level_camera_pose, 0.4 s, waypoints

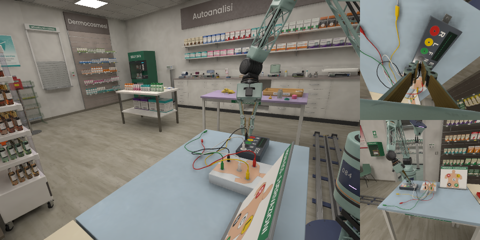R 313 342 823, -17 89 -43, 93 0 -37, 10. Camera 451, -2 30 95, 100 6 0
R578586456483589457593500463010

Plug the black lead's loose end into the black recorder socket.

R578590456483590460593501463000
